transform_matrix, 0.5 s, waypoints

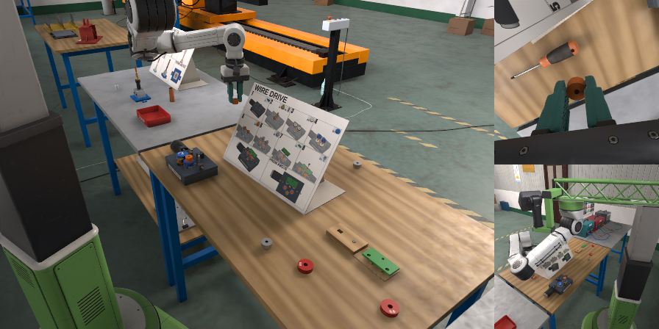R 676 -11 190, 0 1 -100, -77 63 0, 23. Base. Camera -370 -784 695, 70 48 -52, 57 -82 0
matrix: -0.632 -0.775 0.005 0.676 -0.775 0.632 0.011 -0.011 -0.011 0.004 -1.000 0.190; gripper: 0.023
base: 0.000 0.000 0.000

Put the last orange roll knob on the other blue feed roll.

matrix: -0.097 -0.995 -0.001 0.565 -0.995 0.097 0.011 0.028 -0.011 0.002 -1.000 0.152; gripper: 0.000
